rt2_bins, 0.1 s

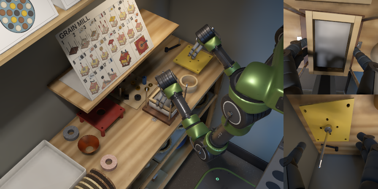R 534 -373 142, 32 -16 -93, 6 99 -15, 115, tips 0 -67 145, 12 65 147, -12 65 147. L 506 -15 70, 16 0 -99, -1 -100 0, 95, tips 0 56 145, 12 -55 147, -12 -55 147. Base. Camera -57 991 1427, 38 -53 -76, -81 -59 1

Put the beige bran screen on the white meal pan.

0 128 128 128 128 128 128 23 128 128 128 128 128 128 128 128 128 128 128 126 128 128 128 94 128 128 128 128 128 128 128 128 128 128 128 128
